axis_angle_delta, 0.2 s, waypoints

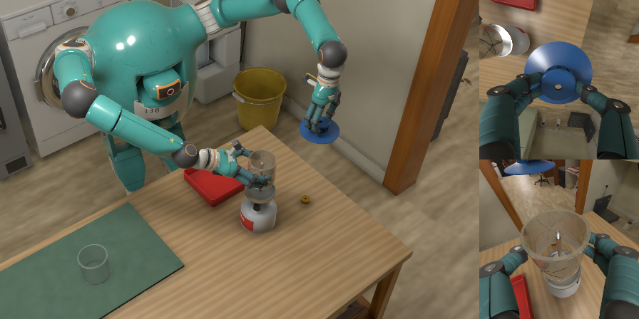R 589 70 231, 28 85 -44, 95 -32 -1, 74, tips 0 -49 145, 12 42 147, -12 43 147. L 595 269 316, 0 0 -100, -22 98 0, 43, tips 0 30 145, 12 -30 146, -12 -29 146. Base. Camera 1521 -654 1469, -57 40 -71, 55 84 3

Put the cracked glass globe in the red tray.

right position: 0.0 0.0 5.0; rotation: -0.59 -0.03 -0.81 0.1; gripper: 5.9; thumb: 0.0 1.2 0.0; index: 0.0 -1.1 -0.1; middle: 0.0 -1.2 -0.1
left gripper: 2.8; thumb: 0.0 -1.7 -0.5; index: 0.0 1.5 -0.3; middle: 0.0 1.2 -0.3
base: 0.0 0.0 0.0
